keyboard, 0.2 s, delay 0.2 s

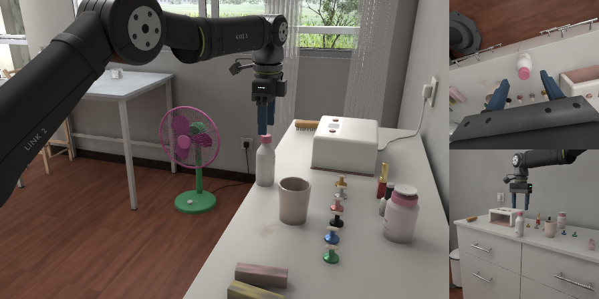R 99 306 895, 0 100 0, 34 0 94, 67. Camera 469, 0 38 92, 100 1 0

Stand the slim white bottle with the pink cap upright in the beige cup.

> f5
